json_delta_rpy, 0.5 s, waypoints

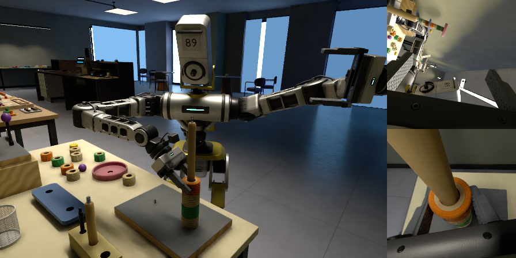R 467 24 170, 25 73 -64, 94 -33 0, 53. L 480 343 499, -1 -100 2, 14 2 99, 110. Base. Camera 1105 89 533, -96 -9 -28, -10 99 2

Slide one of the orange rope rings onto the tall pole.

{"right": {"position": {"x": 0.1, "y": 0.1, "z": -1.9}, "rotation": {"roll": -0.4, "pitch": 0.4, "yaw": 0.0}, "grip": 0.60}, "left": {"position": {"x": 0.1, "y": 0.0, "z": 0.1}}}
